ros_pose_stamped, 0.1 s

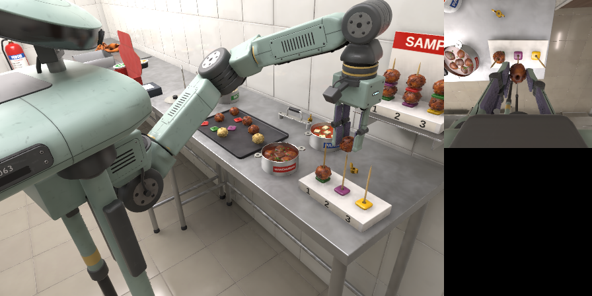R 555 -387 180, 0 0 -100, -32 -95 0, 31. Base. Camera -48 -569 536, 62 59 -52, 64 -76 -10
pose: {position: {x: 0.5547, y: -0.3873, z: 0.1795}, orientation: {x: -0.986, y: 0.164, z: 0.000, w: 0.001}}
gripper: {position: 0.0313}
base: {forward: 0.0000, left: 0.0000, turn_left: 0.000}

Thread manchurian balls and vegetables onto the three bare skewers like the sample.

pose: {position: {x: 0.5547, y: -0.3873, z: 0.1745}, orientation: {x: -0.986, y: 0.164, z: -0.001, w: 0.001}}
gripper: {position: 0.0293}
base: {forward: 0.0000, left: 0.0001, turn_left: 0.000}
